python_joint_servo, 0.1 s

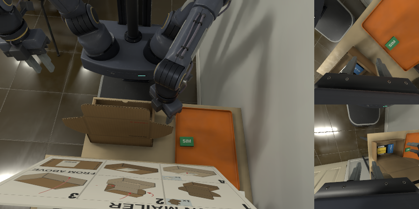R joints -11 14 2 66 -8 99 11, 451 -203 284, 5 23 -97, -1 97 23, 31. L joints -10 25 8 86 -23 76 -26, 480 155 109, 0 0 -100, 78 63 0, 56. Torso joints 362. Base. Camera 896 111 890, -50 3 -87, -5 100 6
right.servo_j([-0.197, 0.239, 0.033, 1.155, -0.139, 1.724, 0.196])
right.gripper.move(0.031)
left.servo_j([-0.169, 0.443, 0.147, 1.506, -0.406, 1.322, -0.461])
left.gripper.move(0.056)
torso.move(0.362)
base.move(0.000, 0.000, 0.000)

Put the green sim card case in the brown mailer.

left.servo_j([-0.094, 0.436, 0.159, 1.501, -0.421, 1.316, -0.679])
